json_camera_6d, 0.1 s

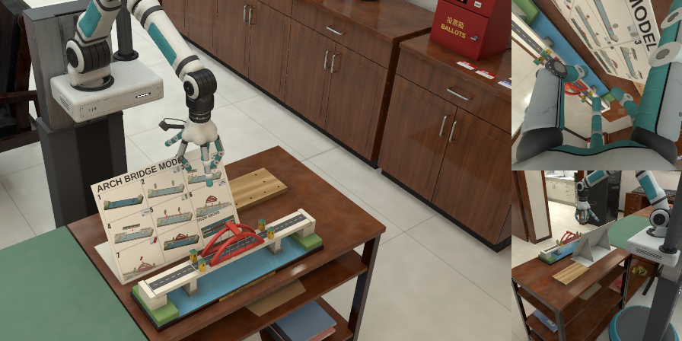R -161 -21 1740, -6 81 58, 81 -30 50, 51, tips 0 -34 146, 113 -37 129, 20 27 147, -20 27 147, -112 -36 130. Base. Camera 1310, 5 -81 -58
{"arm": {"position": [-0.161, -0.021, 1.740], "rotation": [-0.584, -0.505, 0.636, 0.810, -0.300, 0.504], "gripper": 0.051, "thumb": [0.000, -0.034, 0.146], "index": [0.113, -0.037, 0.129], "middle": [0.020, 0.027, 0.147], "ring": [-0.020, 0.027, 0.147], "little": [-0.112, -0.036, 0.130]}, "base": [0.000, 0.000, 0.000]}

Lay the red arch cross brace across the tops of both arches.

{"done": true}
